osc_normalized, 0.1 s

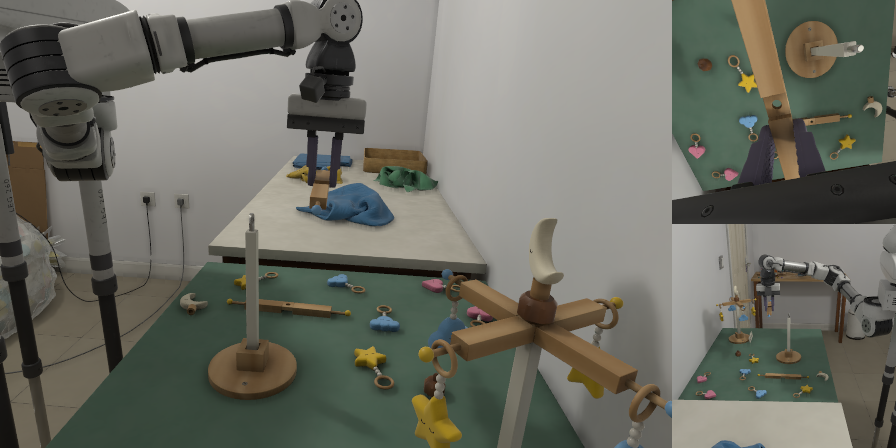R 741 -80 310, -3 -1 -100, -98 -22 3, 21. Base. Camera 913 -747 456, -21 93 -30, 97 23 5

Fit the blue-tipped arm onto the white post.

[-0.110, -0.060, -0.012, -0.006, -0.015, -0.023, 0.99, 0.000, 0.000, 0.000]
